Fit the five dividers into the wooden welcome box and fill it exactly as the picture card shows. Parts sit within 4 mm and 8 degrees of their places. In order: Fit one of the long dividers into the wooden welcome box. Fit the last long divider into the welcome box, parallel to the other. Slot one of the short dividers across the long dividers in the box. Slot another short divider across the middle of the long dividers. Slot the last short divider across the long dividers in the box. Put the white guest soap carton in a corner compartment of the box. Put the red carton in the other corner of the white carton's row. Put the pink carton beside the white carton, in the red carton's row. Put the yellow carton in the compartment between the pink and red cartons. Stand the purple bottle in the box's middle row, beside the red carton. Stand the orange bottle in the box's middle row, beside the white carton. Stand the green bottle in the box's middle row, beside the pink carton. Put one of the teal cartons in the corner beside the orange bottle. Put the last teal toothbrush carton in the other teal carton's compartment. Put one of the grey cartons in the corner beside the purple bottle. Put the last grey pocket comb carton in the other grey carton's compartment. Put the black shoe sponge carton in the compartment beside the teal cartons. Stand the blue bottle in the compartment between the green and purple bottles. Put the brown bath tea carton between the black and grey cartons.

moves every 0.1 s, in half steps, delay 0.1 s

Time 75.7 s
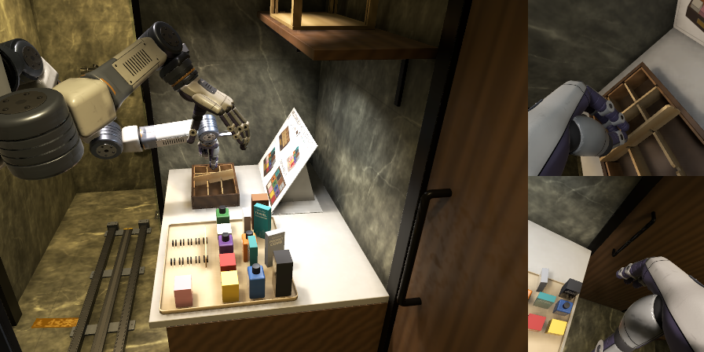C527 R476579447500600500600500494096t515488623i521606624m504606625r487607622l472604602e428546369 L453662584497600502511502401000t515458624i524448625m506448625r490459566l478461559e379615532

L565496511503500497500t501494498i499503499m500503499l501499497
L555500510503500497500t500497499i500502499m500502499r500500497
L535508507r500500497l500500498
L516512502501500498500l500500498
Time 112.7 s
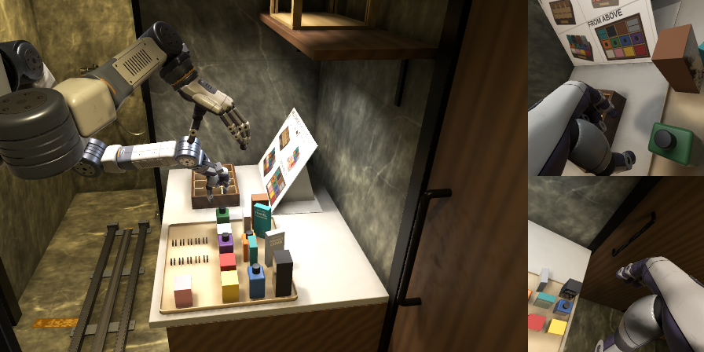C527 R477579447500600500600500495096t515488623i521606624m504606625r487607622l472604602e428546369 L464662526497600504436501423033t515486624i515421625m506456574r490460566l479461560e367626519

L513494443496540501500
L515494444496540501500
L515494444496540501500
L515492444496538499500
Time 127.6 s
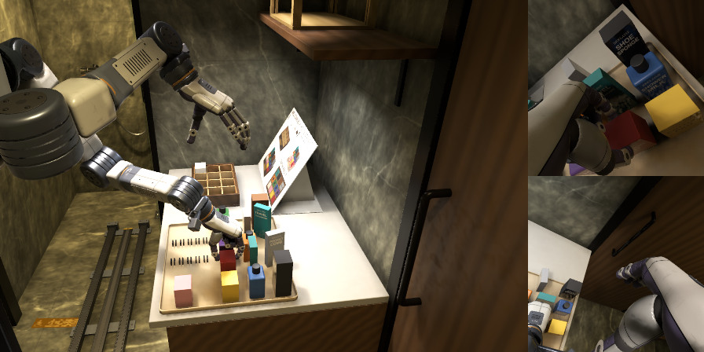C527 R477579447500600500600500495096t515488623i521606624m504606625r487607622l472604602e428546369 L478668462497600499402497480023t515480624i516427626m507457569r490460561l479461555e385625502

L493390519
L484402543t501488498m500500497r500499497l500499498
L474428574e490488562
L466458599
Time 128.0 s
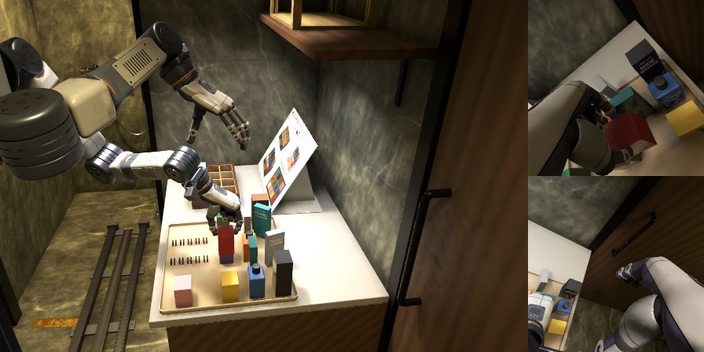C527 R477579447500600500600500494096t515488623i521606624m504606625r487607622l472604602e428546369 L476648467497600499402497480023t515480624i516427626m507457566r491460558l479460553e386623509

L460482614m500499498r499499498l500499498
L459492616
L459496616
L459496616t502488498m500499499r500498499l500499499
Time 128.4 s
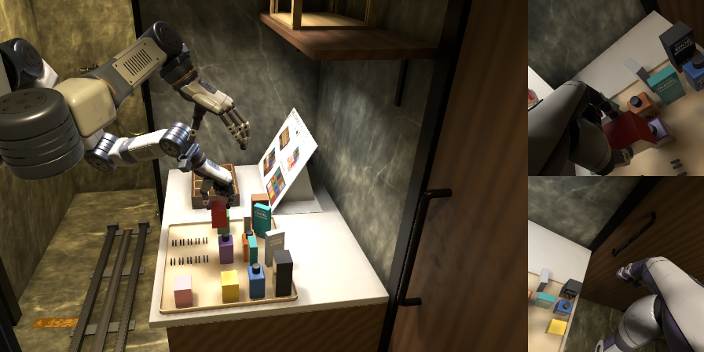C527 R477579447500600500600500495096t515488623i521606624m504606625r487607622l472604602e428546369 L468644489497600499402497480024t515480624i516427626m507456563r490459556l478459551e375620526

L460496614
L460496614
L459496616
L459496616
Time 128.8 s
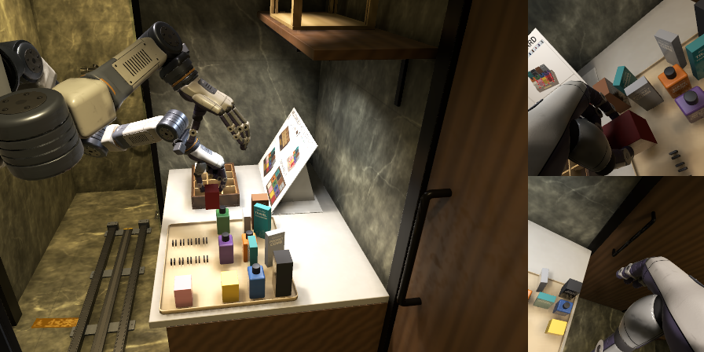C527 R477579447500600500600500495096t515488623i521606624m504606625r487607622l472604602e428546369 L460643512497600499402497480024t516480624i516427626m507455563r490457556l478458550e362615540

L459496616
L460496614
L462498614
L462500612
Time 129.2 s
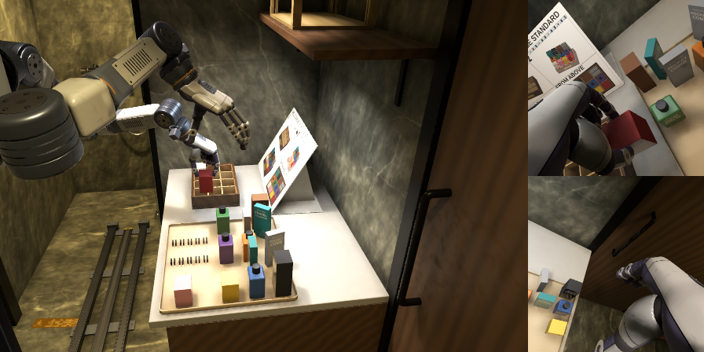C527 R477579447500600500600500495096t515488623i521606624m504606625r487607622l472604602e428546369 L452642535497600499402497480024t516480624i516427626m507455563r490457556l478458550e348606551

L464512606
L466528599502498501500
L473554573
L484572543
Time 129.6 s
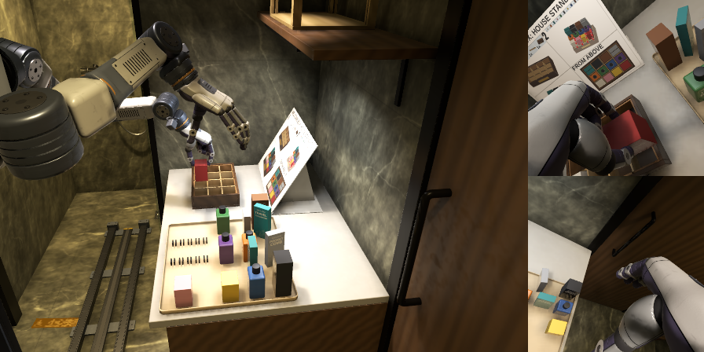C527 R477579447500600500600500495096t515488623i521606624m504606625r487607622l472604602e428546369 L445646555497600500402497480024t516480624i516427626m507455563r490457556l478458550e340601554

L494574517
L499560504
L500534500
hold
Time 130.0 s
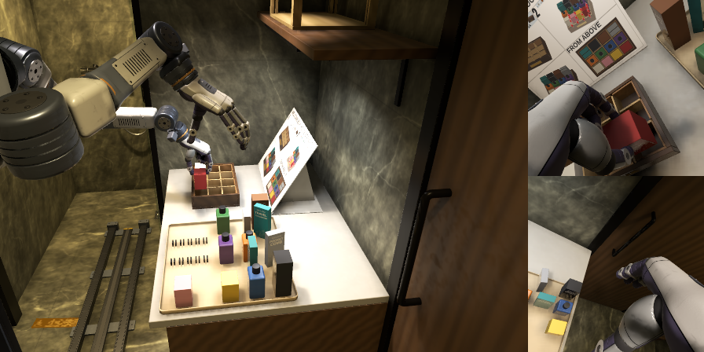C527 R477579447500600500600500494096t515488623i521606624m504606625r487607622l472604602e428546369 L443659559496600500402496480024t516480624i516427626m507455563r490457556l478458550e339605551

hold
hold
L498506499501502498500
L498514501
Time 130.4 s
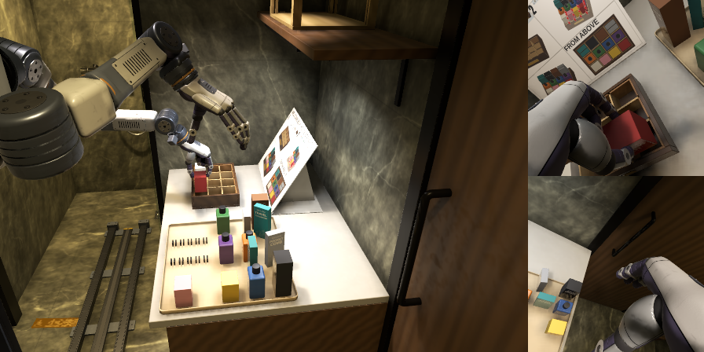C527 R477579447500600500600500494096t515488623i521606624m504606625r487607622l472604602e428546369 L443659559497600500402497480024t516480624i516427626m507455563r490457556l478458550e339605551

L498520501501502498500
L500524500
L500530500
L500534500
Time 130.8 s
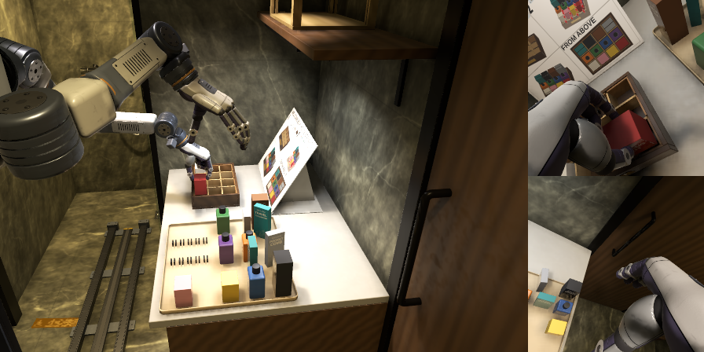C527 R477579447500600500600500495096t515488623i521606624m504606625r487607622l472604602e428546369 L443664559498600500402498481024t516480624i516427626m507455563r490457556l478458550e339606550

L500536500
L500538500
L500532500
L500524500
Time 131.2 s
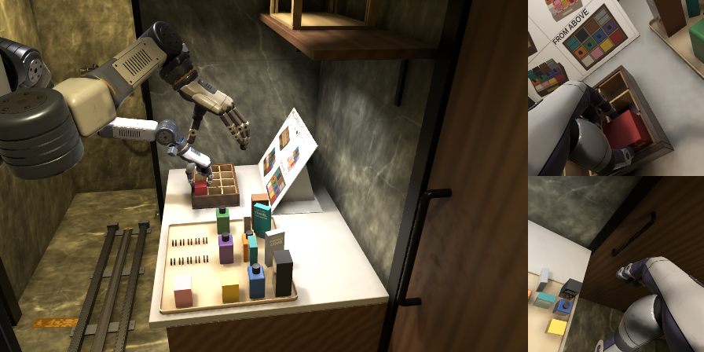C527 R477579447500600500600500494096t515488623i521606624m504606625r487607622l472604602e428546369 L443671559498600500402498481024t516480624i516427626m507455563r490457556l478458550e340608548

hold
L500504500
hold
hold
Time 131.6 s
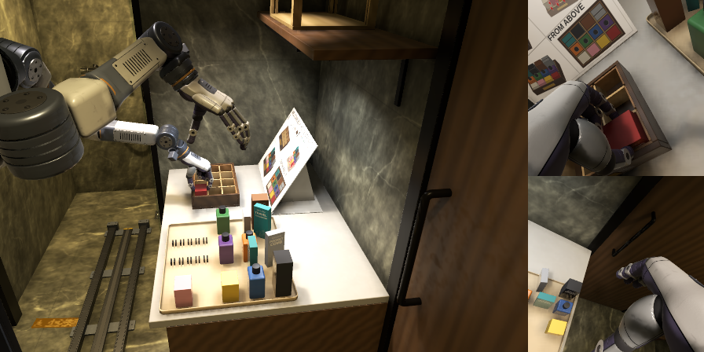C527 R477579447500600500600500495096t515488623i521606624m504606625r487607622l472604602e428546369 L443673559498600500402498481024t516480624i516427626m507455563r490457556l478458550e340609547

Lt501494499i500506499
Lt500501500i500501500
Lt500502500i500498500
Lt500504500i501496500
Lt500505500i500493500m500501503r500501502l500501501
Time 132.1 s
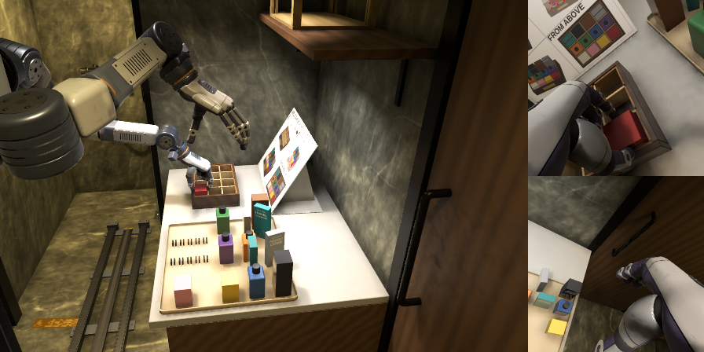C527 R477579447500600500600500495096t515488623i521606624m504606625r487607622l472604602e428546369 L443673559498600500402498481028t516483624i516425626m507455563r490457556l478458550e340609547

Lm500501506r500503503l501502505
Li499497500r500502506l500502504
Lm500500506r500501504l501502504
L500488500m500500506r500500503l500501504
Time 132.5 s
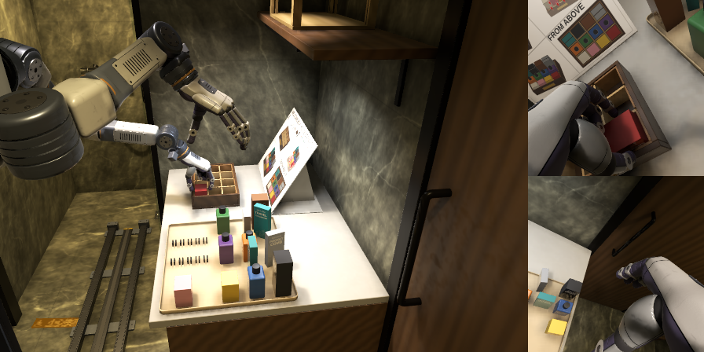C527 R477579447500600500600500494096t515488623i521606624m504606625r487607622l472604602e428546369 L443673559498600500402498481034t516487624i515420626m507456569r490460561l478460555e340609547

L500466500r500500502l501500504
L502440492t499500500r500500502
L501426480m500500501r500500502
L501430455r500500502l500500501
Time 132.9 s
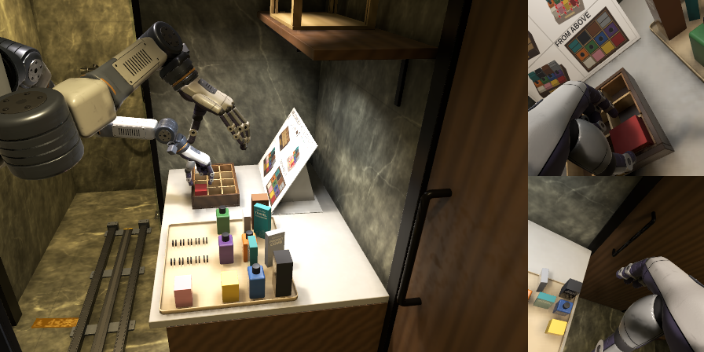C527 R477579447500600500600500495096t515488623i521606624m504606625r487607622l472604602e428546369 L443663558498600500402498481034t515487624i515420626m507456574r490460563l479461559e338606549

L504452422r500500502
L506478398r500500502
L508496390
L507506386
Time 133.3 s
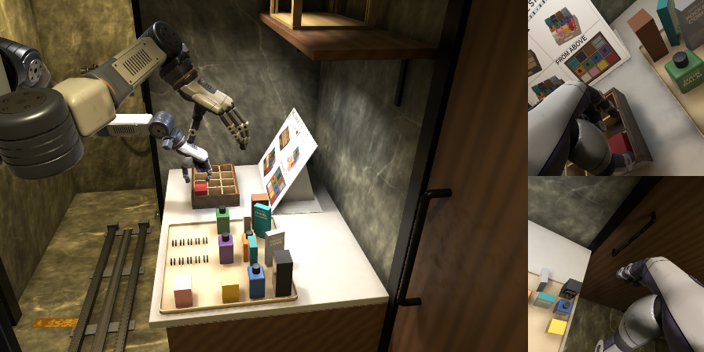C527 R477579447500600500600500494096t515488623i521606624m504606625r487607622l472604602e428546369 L444657540498600501402498481034t515487624i515420626m507456574r490460566l479461559e339611545

L507510386
L508512384
L507510386
L507510386
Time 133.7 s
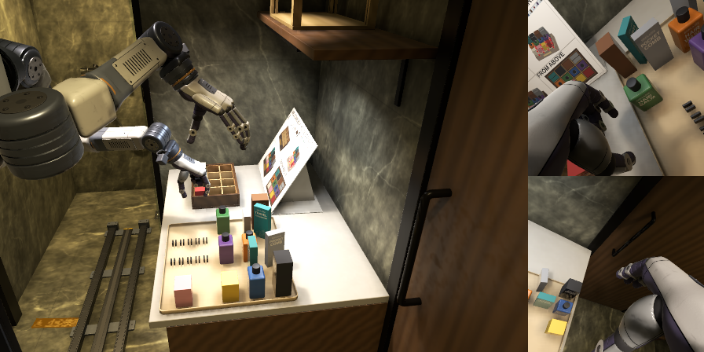C527 R477579447500600500600500494096t515488623i521606624m504606625r487607622l472604602e428546369 L446659517498600501402498481034t515487624i515420626m507456574r490460566l479461559e343619535

L507510386
L507512386499500502500
L505512386
L505510386
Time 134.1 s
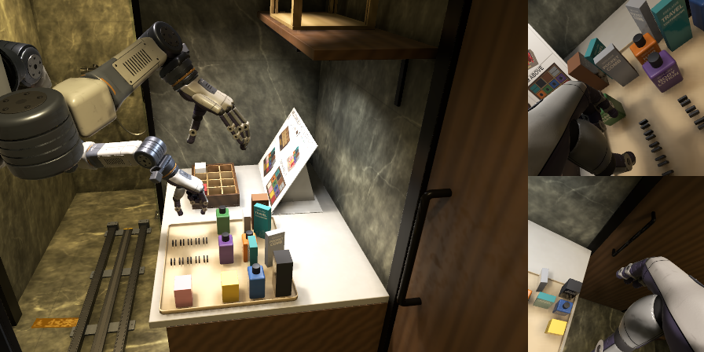C527 R477579447500600500600500494096t515488623i521606624m504606625r487607622l472604602e428546369 L447661494497600500402497481034t515487624i515420626m507456574r490460566l479461559e349627521

L506510384498500499500e529526429
L507510386
L507512386e531518430
L507510386e541510445
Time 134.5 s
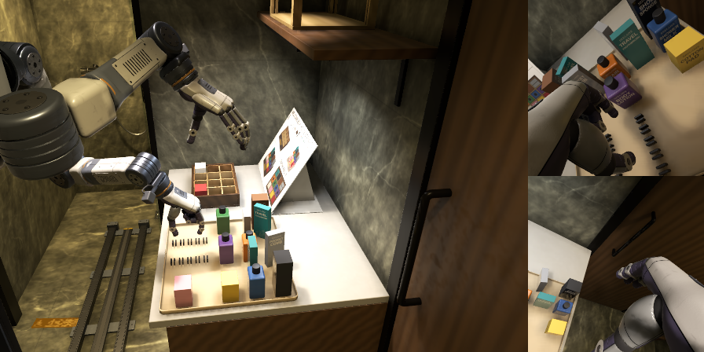C527 R477579447500600500600500494096t515488623i521606624m504606625r487607622l472604602e428546369 L448663471497600500402497480034t515487624i515420626m507456574r490460566l479461559e354632506

L507510386e553502462
L507510386e566494476
L506510392498498501500e575488480
L505510408e572486486
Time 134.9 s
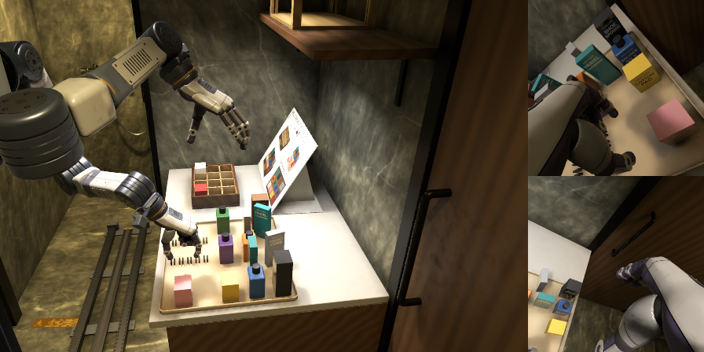C527 R477579447500600500600500494096t515488623i521606624m504606625r487607622l472604602e428546369 L450665449497600500402497480034t515487624i515420626m507456574r490460566l479461559e367631500

L504508429e557488486
L503504455e538492489
L501500480
L499500496
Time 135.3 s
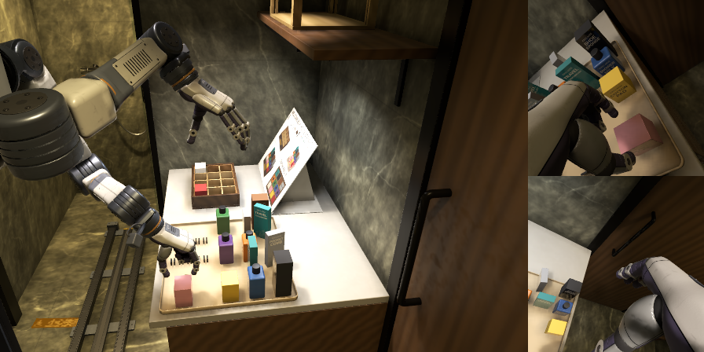C527 R477579447500600500600500494096t515488623i521606624m504606625r487607622l472604602e428546369 L450666438497600499402497480034t515487624i515420626m507456574r490460566l479461559e375629498

hold
hold
L504512501500502500500
L508524500
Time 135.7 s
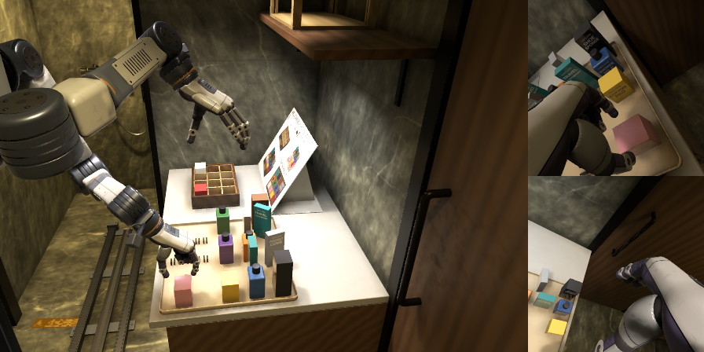C527 R477579447500600500600500495096t515488623i521606624m504606625r487607622l472604602e428546369 L450667438497600499402497480034t515487624i515420626m507456574r490460566l479461559e375629498

L508530500502502501500
L504528501
L500526500
L498524499
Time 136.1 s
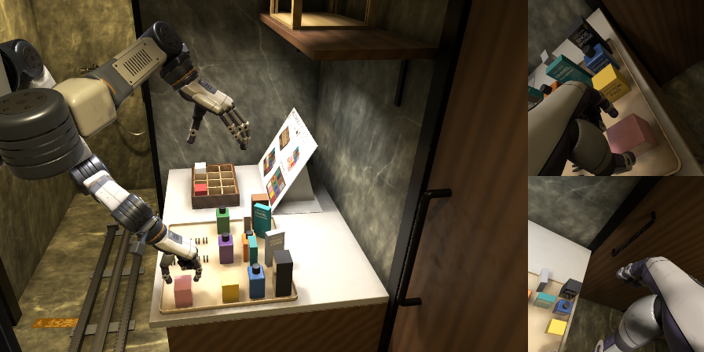C527 R477579447500600500600500494096t515488623i521606624m504606625r487607622l472604602e428546369 L451673438496600500402497481034t515487624i515420626m507456574r490460566l479461559e375630498

L500514500
L500506500
hold
hold
Lt500495500i500505500
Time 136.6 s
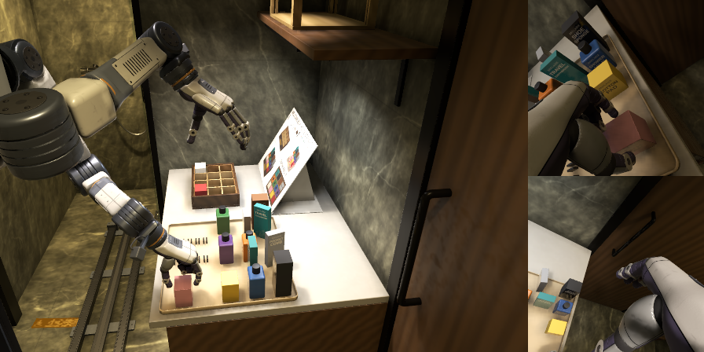C527 R477579447500600500600500494096t515488623i521606624m504606625r487607622l472604602e428546369 L451675438497600500402497481034t515487624i515420626m507456574r490460566l479461559e374630498

hold
Lt500495500i500505500
Lt500496500i500506500
Lt500496500i500506500
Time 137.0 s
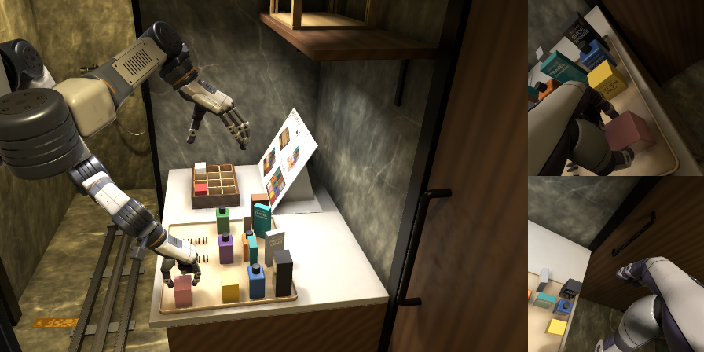C527 R477579447500600500600500494096t515488623i521606624m504606625r487607622l472604602e428546369 L451674438497600500402497481026t515482624i515425626m507456574r490460566l479461559e374630498

Lt501500500i500502500
Lt501495499i501505499
Lt501491499i501509498m500500497r500500497l500500497
Lt500488498i501511497l501500497
